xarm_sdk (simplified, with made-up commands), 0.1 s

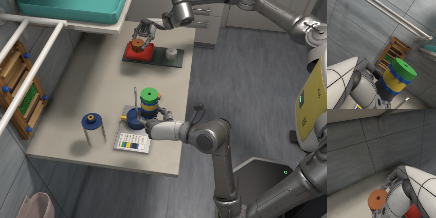R 801 -251 182, 45 55 -70, 77 -64 -2, 32, tips 13 15 134, 16 78 135, 7 48 68, -11 47 60. L 648 164 252, 53 -76 -38, -81 -58 2, 33, tips 13 -16 134, 17 -81 135, 7 -49 68, -11 -47 60. Camera 500 747 1033, 11 -61 -79, -98 -21 3
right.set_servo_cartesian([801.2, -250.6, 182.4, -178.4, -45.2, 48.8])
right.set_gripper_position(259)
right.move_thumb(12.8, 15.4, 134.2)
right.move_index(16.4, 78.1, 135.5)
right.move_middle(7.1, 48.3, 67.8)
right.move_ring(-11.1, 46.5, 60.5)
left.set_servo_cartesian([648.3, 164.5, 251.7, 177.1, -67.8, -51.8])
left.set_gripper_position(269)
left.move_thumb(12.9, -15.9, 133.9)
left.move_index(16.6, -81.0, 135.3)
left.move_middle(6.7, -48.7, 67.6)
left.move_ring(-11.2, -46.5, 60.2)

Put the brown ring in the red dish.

right.set_servo_cartesian([812.8, -300.0, 157.1, -178.3, -45.2, 46.2])
right.set_gripper_position(133)
right.move_thumb(12.8, 35.5, 131.1)
right.move_index(18.4, 56.8, 130.2)
right.move_middle(7.1, 48.1, 67.6)
right.move_ring(-11.1, 46.6, 60.5)
left.set_servo_cartesian([648.1, 164.6, 252.1, 177.1, -67.8, -51.8])
left.set_gripper_position(146)
left.move_thumb(11.9, -39.0, 129.9)
left.move_index(18.4, -60.6, 130.9)
left.move_middle(6.8, -47.9, 68.2)
left.move_ring(-11.1, -45.7, 60.7)
